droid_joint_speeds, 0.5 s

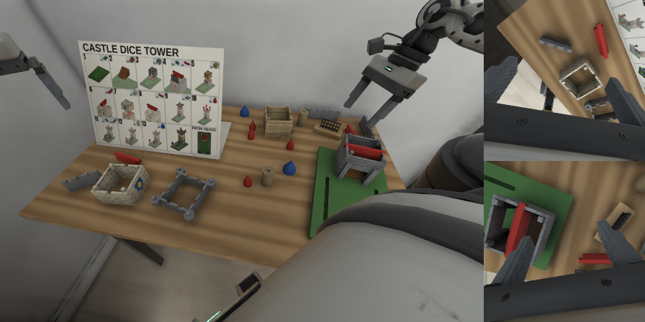R joints 79 110 -75 96 -68 91 -82, 270 -531 151, 12 29 -95, 94 -35 1, 79. L joints 108 7 -108 35 113 -96 27, 599 131 220, 0 0 -100, 0 -100 0, 110. Torso joints 354. Base. Head -34 49. Camera 105 -44 424, 55 -37 -75, -56 -83 0

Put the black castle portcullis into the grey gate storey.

[-0.07, -0.44, 0.16, -0.37, -0.37, 0.23, -0.59, 0.28, 0.00, 0.00, 0.00, 0.00, 0.00, 0.00, 0.00, 0.00, 0.000, 0.000, 0.000, 0.000, 0.00, 0.00]
